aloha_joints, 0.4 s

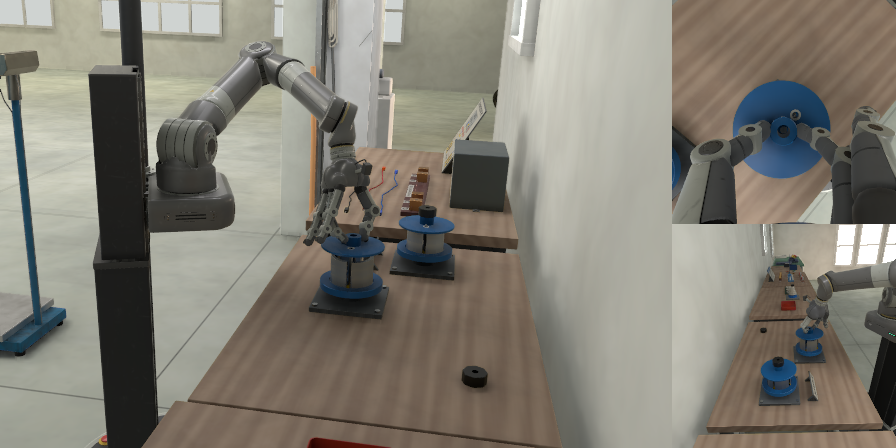R joints -59 65 -94 136 50 61 74, 425 -188 991, 6 -39 -92, -96 -26 4, 30, tips 0 -29 175, 30 102 174, 0 25 178, -30 102 174. Torso joints 781. Base. Camera -3 -1668 1508, 24 92 -31, 97 -24 4
[-1.034, 1.132, -1.643, 2.375, 0.874, 1.058, 1.299, 0.20, 0.000, -0.029, 0.175, 0.030, 0.102, 0.174, 0.000, 0.025, 0.178, -0.030, 0.102, 0.174, 0.781, 0.000, 0.000, 0.000]

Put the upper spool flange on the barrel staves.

[-1.025, 1.140, -1.617, 2.380, 0.909, 1.041, 1.293, 0.10, 0.000, -0.008, 0.168, 0.030, 0.108, 0.170, 0.000, -0.006, 0.165, -0.030, 0.108, 0.170, 0.781, 0.000, 0.000, 0.000]
